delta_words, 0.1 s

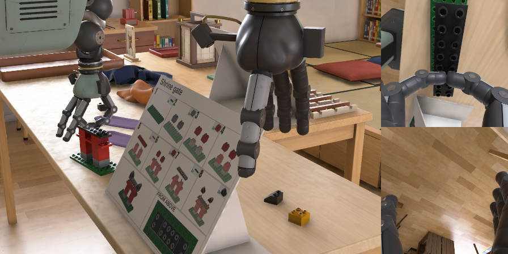R 89 221 603, 1 100 0, 42 0 91, 126, tips 0 -75 145, 23 74 147, 0 74 147, -23 74 147. L -245 454 1325, 1 100 -1, 77 0 64, 0, tips 0 11 128, 23 -88 140, 0 -4 129, -23 -93 138. Base. Camera 1336, 0 32 95, 100 1 0

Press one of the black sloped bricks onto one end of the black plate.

R left 1 near 1 tipaway 0 L up 6 tipaway 0 open 41t500521501i500485490m500475502r500495496 B500500500
